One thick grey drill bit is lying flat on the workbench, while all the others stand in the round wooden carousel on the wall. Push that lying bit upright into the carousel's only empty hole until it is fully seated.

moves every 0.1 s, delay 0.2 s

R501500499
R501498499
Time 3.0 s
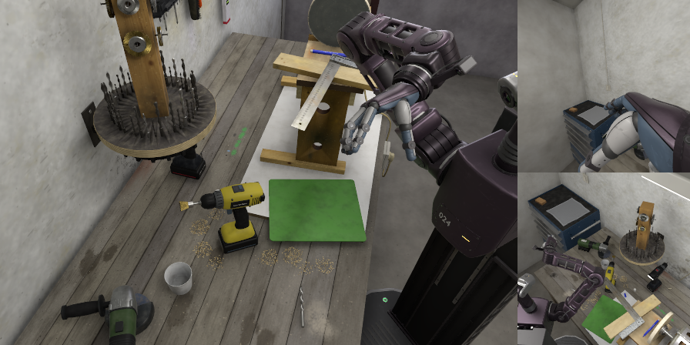C546 R546606367490561422403476493081t513490603i518589604m503590605r489590602l476588586e558611463

R501495499e500495501
R501489499e500489501
R501483498e500483501
R501478498e500480500
R501474499e500478499
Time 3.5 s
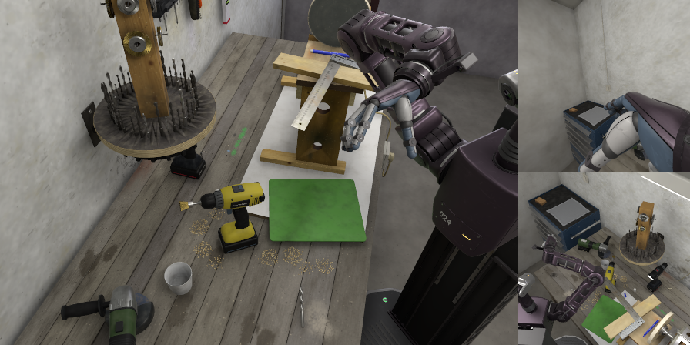C546 R546604367490561422403476493081t513490603i518589604m503590605r489590602l476588586e558609463

R501473499e500477500
R501474499e500476500
R501476499e500476501
R501477499e500477501
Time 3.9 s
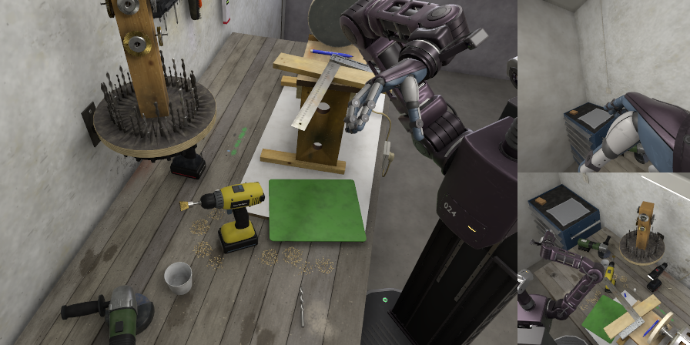C546 R546594367490561422403476494081t513490603i518589604m503590605r489590602l476588586e558600463

R501477499e500477501
R501476499e500477500
R501476498e500477500
R501478498e500478501
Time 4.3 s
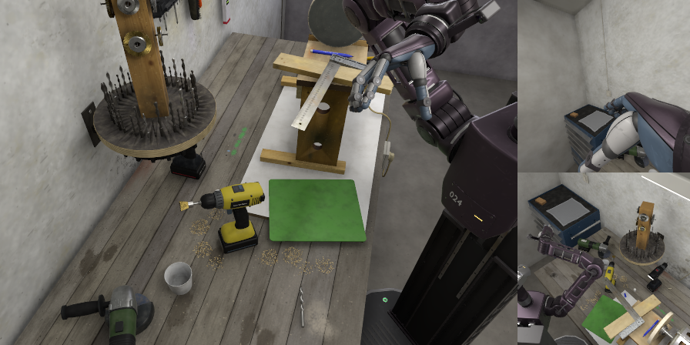C546 R546584367490561422403476493081t513490603i518589604m503590605r489590602l476588586e558590463

R501478499e500478501
R501478499e500479501
R501477499e500479500
R501479499e500479500
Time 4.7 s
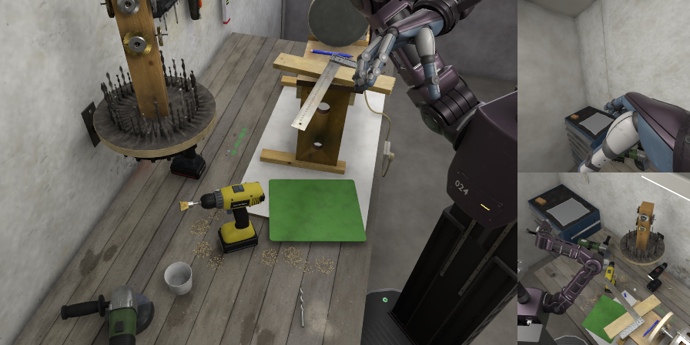C546 R546575367490561422403476493081t513490603i518589604m503590605r489590602l476588586e558581463

R501479499e499479501
R501478498e500478501
R501479498e500478501
R501478499e500478501
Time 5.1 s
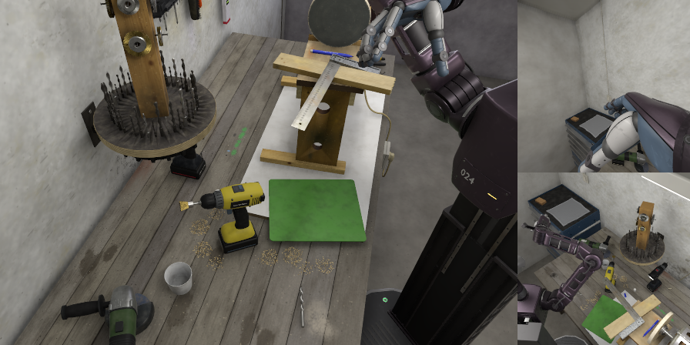C546 R546567367490561422403476494081t513490603i518589604m503590605r489590602l476588586e558573463

R501477499e499478501
R501478499e499478501
R501481498e499479502
R501485498e499481502
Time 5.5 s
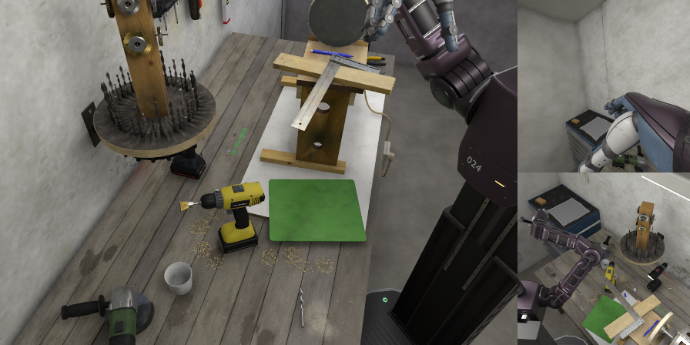C546 R546558367490561422403476493081t513490603i518589604m503590605r489590602l476588586e558564463

R501491499e499489502
hold
hold
hold
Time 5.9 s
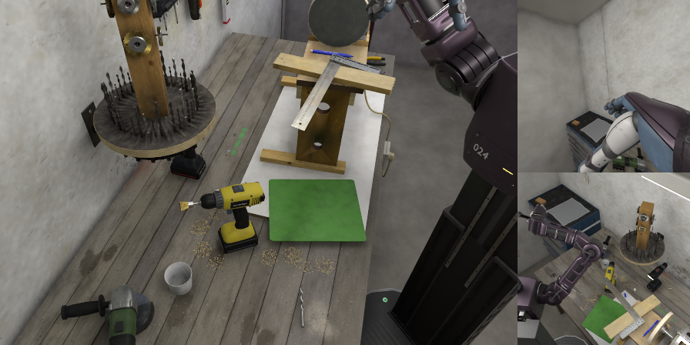C546 R546552367490561422403476493081t513490603i518589604m503590605r489590602l476588586e558556463

R501499498
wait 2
Rt509506502i500504498m500502500
Rt536527499i501513494m500509498r500505498l500501499
Rt550553486i503524485m500518495r499512496l497505497
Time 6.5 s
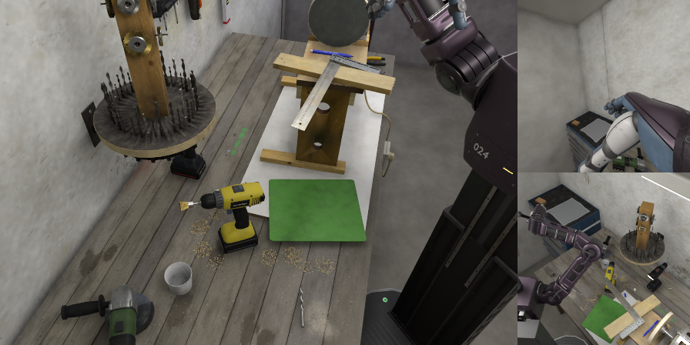C546 R546551367490561422403476493081t513490603i518589604m503590605r489590602l476588586e558556463

Rt538571469i504526481m500529488r497523488l493510492
Rt501573460i504519483m500526486r496524484l492512490
Rt485547472r497517486l493511489
Rt485521489i501504496m501507494r499506495l496506494
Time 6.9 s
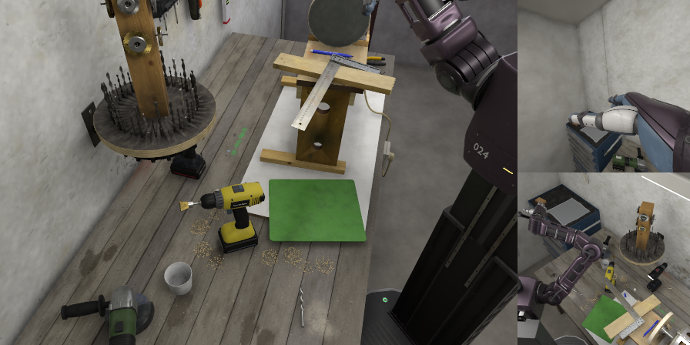C546 R546551367490561422403476493059t565538591i520609593m503609600r488603597l474592583e558556463

Rt493504499i498498502m500499501
Rt495493506i493474518m500476513r501484512l499498501
Rt491481510i492445523m500432509r503446515l503473513
Rt483469508i495437515m501419476r505422489l510442503
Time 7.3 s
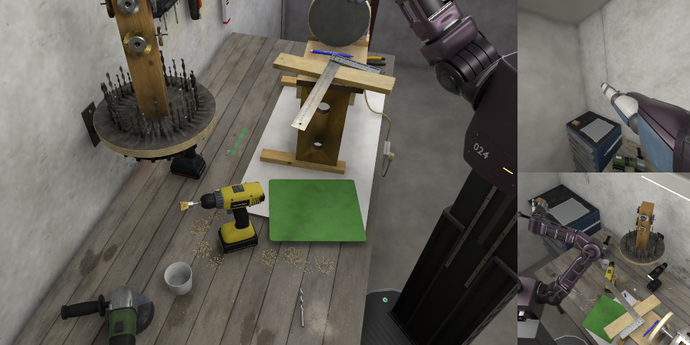C546 R546551367490561422403476493025t552584564i522617586m504625590r486619585l467601575e558556463

Rt474463498i499452503m502442460r505436460l513438477
Rt477471494i501472496m501478466r503470457l509461464
Rm501496486l505489473
Rt495494498i500495499l503499491
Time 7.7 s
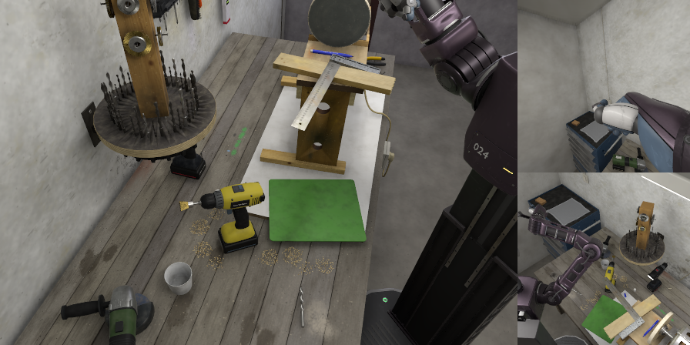C546 R546551367490561422403476493000t533556573i514553607m504540577r490539580l476543578e558556463

Rt497497498r500500498l501500496
R501501498499500499500i500499500
R501504495497498494500l500501498
R501508491494496486500
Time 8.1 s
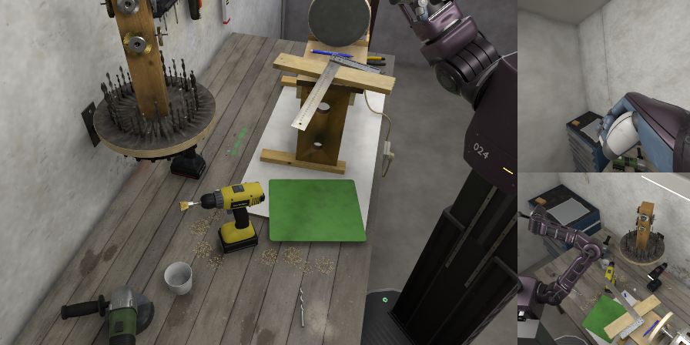C546 R546551367490561422403476493000t519539568i514542605m505536563r491534556l481532552e558556463

R500511486489494477500e489511501
R500514483485492467500e486515503
R499514482480492458500e483521504
R498511482476493449500e480526504
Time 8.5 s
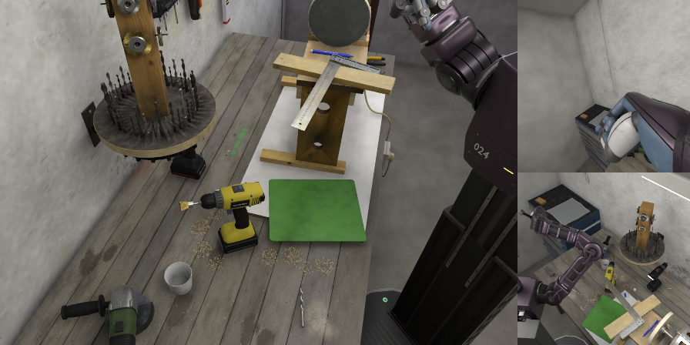C546 R547554364504555417401492490000t517537567i515540605m505536563r491534556l481533550e555559463

R492506484473495440500e479531504
R483502488470496431500e479535506
R469498494468499423500
R451498502466503417500
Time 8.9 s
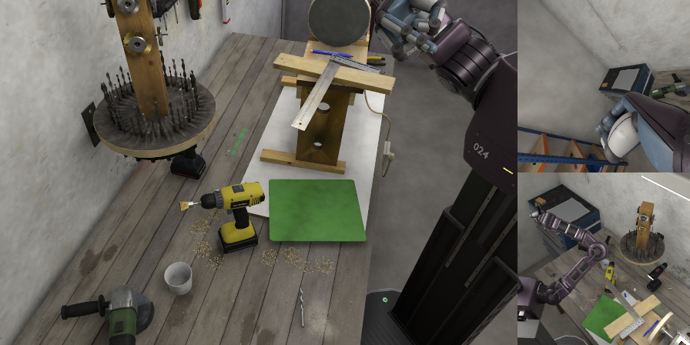C546 R547557357535512407417549475000t517537567i515540605m505536563r491534556l481533550e548568464

R433503511465507414500
R416514522462510411500
R403530534460514412500
R397551547458518414500
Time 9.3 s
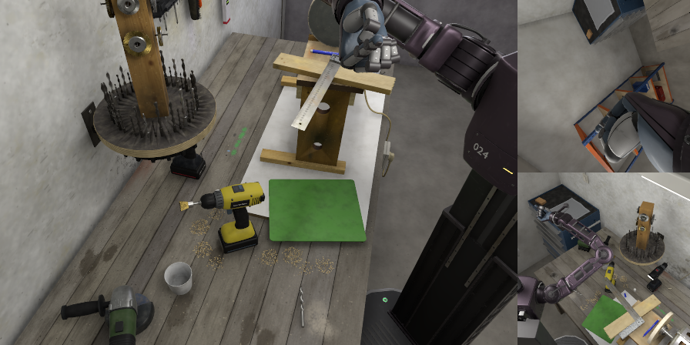C546 R527555358502441419497580441000t517537567i515540605m505536563r491534556l481533550e541584468

R398572560457523418500e504538518
R409589571457528425500e508532519
R426599579459532434500e510529519
R447603582462535443500e511525517
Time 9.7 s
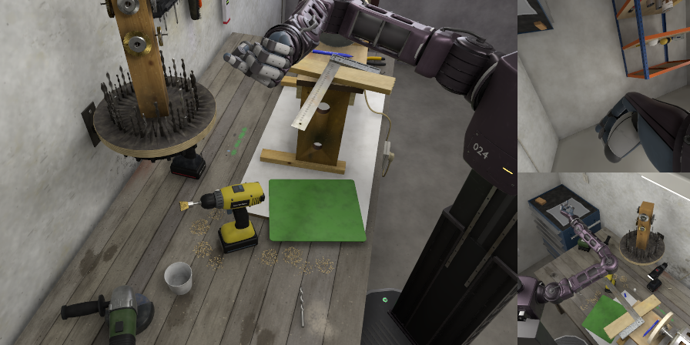C546 R485573377416457465536505407000t517537567i515540605m505536563r491534556l481533550e540600474

R466602583466537452500e512519516
R484595579471538460500
R498582572477536469500
R507566561483532476500
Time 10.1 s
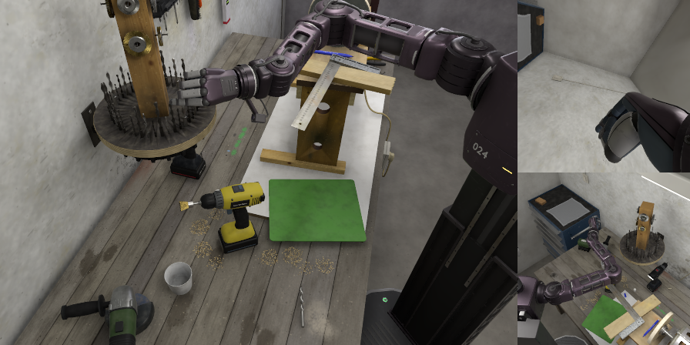C546 R460616411406530514472448419000t517537567i515540605m505536563r491534556l481533550e544610481

R510549548488525483500
R510532532493518489500
R507517518496511494500
R504506506
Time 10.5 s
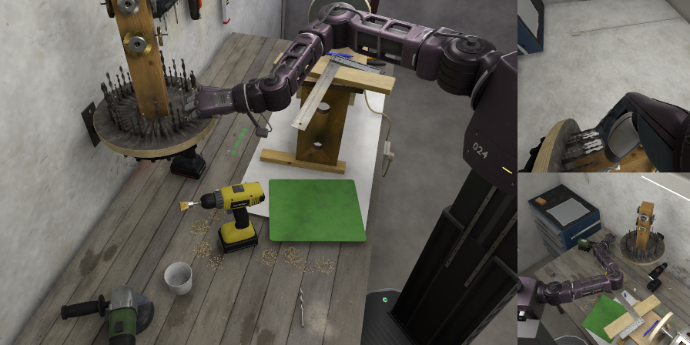C546 R462646438435567536425450457000t517537567i515540605m505536563r491534556l481533550e548614485

hold
hold
hold
hold
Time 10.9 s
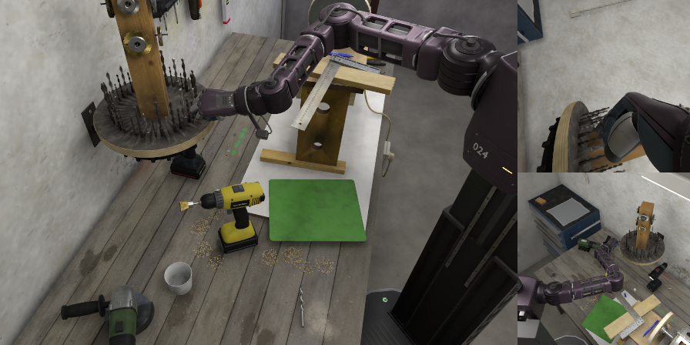C546 R464651443442571539419452467000t517537567i515540605m505536563r491534556l481533550e549615486

hold
R501498498
hold
R502498498
hold
R501499499
hold
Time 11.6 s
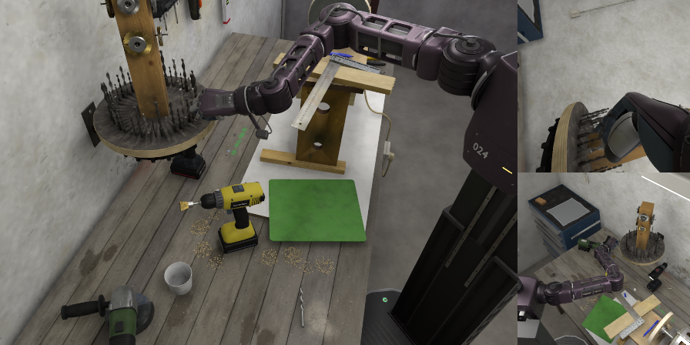C546 R464650442442571539419452466000t517537567i515540605m505536563r491534556l481533550e549615486

R500502500
R499505502
R497511504
R494517507501501500500
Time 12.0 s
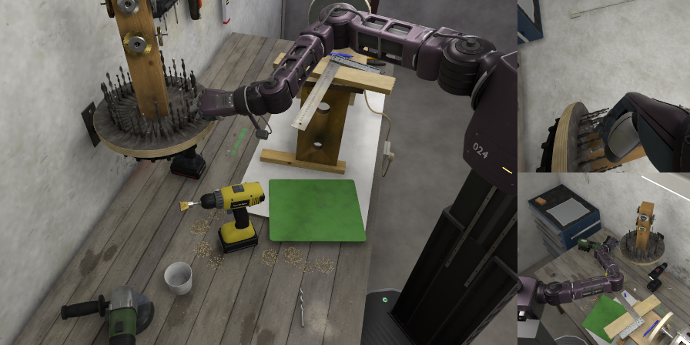C546 R464651443442571539419452466000t517537567i515540605m505536563r491534556l481533550e549615486

R492521509
R491523510
R492521509
R493519508
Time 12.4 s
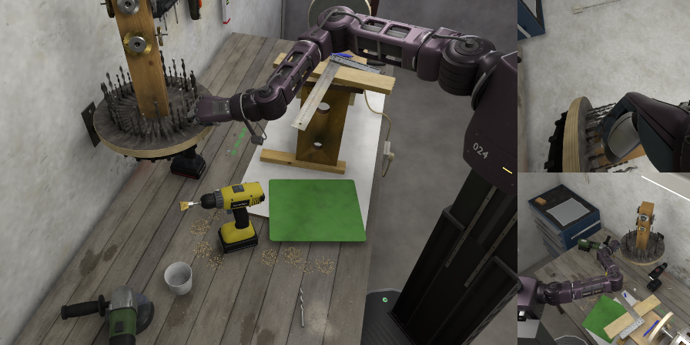C546 R461658446442571541419453467000t517537567i515540605m505536563r491534556l481533550e548617485

R495514506
R497509504500501500500
R500506503500500500500
R502504504
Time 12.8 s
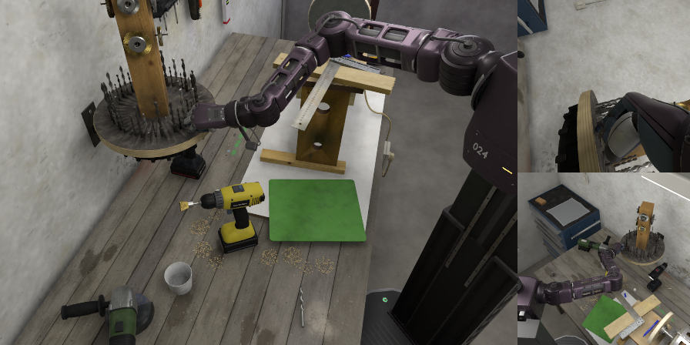C546 R458665449442571541419453467000t517537567i515541605m505536563r491534556l481533550e548619484

R504504507500498500500
R507503511500496500500i500497499
R511503517500494499500
R513503522500492499500i500496499
